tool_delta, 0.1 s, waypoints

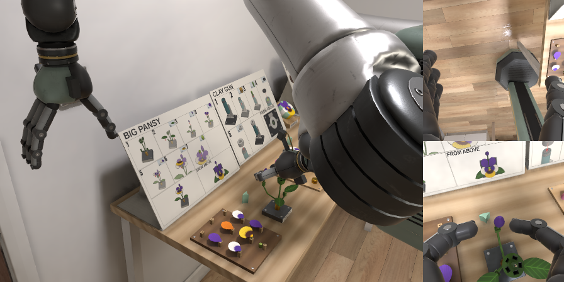R 173 529 862, -49 59 64, 76 -7 65, 35, tips 0 -27 129, 23 99 132, 0 25 131, -23 99 132. L -244 290 556, 0 100 0, 74 0 67, 126, tips 0 76 145, 23 -74 147, 0 -74 147, -23 -74 147. Base. Camera 667, 1 45 89, 100 -3 0

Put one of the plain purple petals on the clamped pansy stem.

R496467473501485485502t500498500i500504497m500501500r500503498 L501498499500500500500 B500500500
